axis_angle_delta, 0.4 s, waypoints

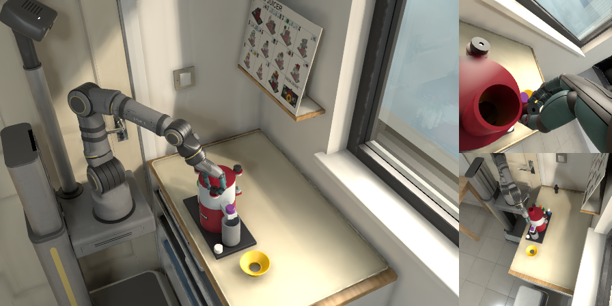R 338 -249 236, -1 1 -100, 63 -78 -1, 19, tips 12 23 104, 19 54 105, 3 55 105. Base. Camera -64 -1180 1177, 34 70 -62, 90 -44 0

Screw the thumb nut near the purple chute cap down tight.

position: 0.2 -0.2 0.1; rotation: -0.01 0.00 -1.00 56.3; gripper: 0.4; thumb: 0.2 1.4 -0.4; index: -0.1 -0.8 -0.3; middle: 0.0 -0.4 -0.1
base: 0.0 0.0 0.0
